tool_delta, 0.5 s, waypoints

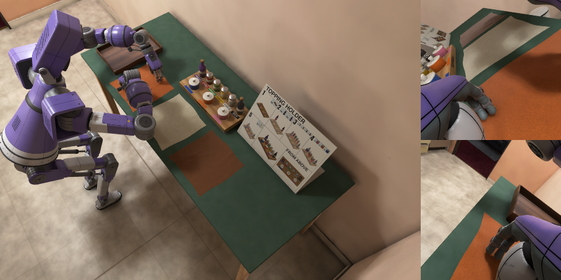R -466 1348 1143, 0 100 1, -61 -1 79, 57, tips 15 11 124, 24 83 125, 6 83 125, -10 40 66. L -324 1348 1253, 1 100 -1, -61 1 79, 57, tips 15 -11 124, 24 -82 125, 6 -83 126, -10 -40 66. Base. Camera 1367, -1 85 52, 100 1 0

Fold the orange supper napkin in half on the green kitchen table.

R499501507500500500501t500500500i500500500m500500500r500500500 L500500507500500500501t500501500i500500500m500500500r500500500 B500500500
